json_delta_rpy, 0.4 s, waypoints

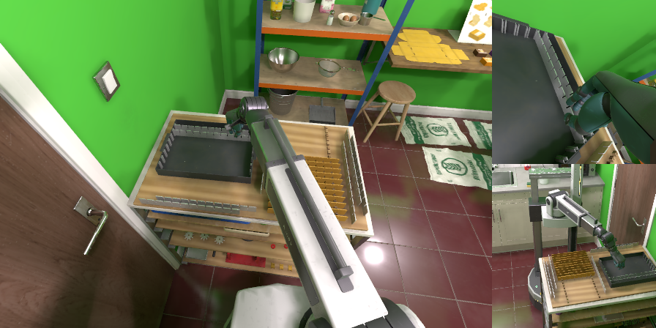R 669 348 985, 1 -1 -100, 75 66 0, 12, tips 15 34 122, 24 61 123, 6 61 123, -8 32 78, -18 32 70. Base. Head 10 53. Camera 26 186 1669, 59 11 -80, 18 -98 0

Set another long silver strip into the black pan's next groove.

{"arm": {"position": {"x": -21.1, "y": -66.6, "z": -0.3}, "rotation": {"roll": 0.5, "pitch": 0.5, "yaw": 25.0}, "thumb": {"thumb_x": 0.1, "thumb_y": 0.3, "thumb_z": 0.0}, "index": {"index_x": 0.0, "index_y": 0.1, "index_z": 0.4}, "middle": {"middle_x": 0.0, "middle_y": -0.5, "middle_z": 0.0}, "ring": {"ring_x": -0.1, "ring_y": -0.1, "ring_z": -0.8}, "little": {"little_x": 0.3, "little_y": 0.0, "little_z": 0.0}}}
